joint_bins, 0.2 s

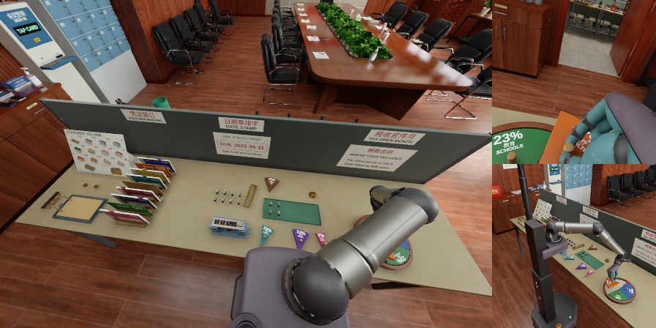R joints 51 85 14 54 124 -86 2, 316 -476 911, -25 -38 -89, -96 22 18, 1, tips 15 35 124, 16 57 125, 7 45 62, -10 43 56, -22 42 51. Torso joints 877. Base. Head 8 51. Camera 18 161 1757, 62 9 -78, 14 -99 0

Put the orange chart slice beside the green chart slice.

128 129 128 126 128 127 127 0 128 128 128 128 128 128 128 128 128 128 128 128 128 128 128 128 128 128 128 128 128
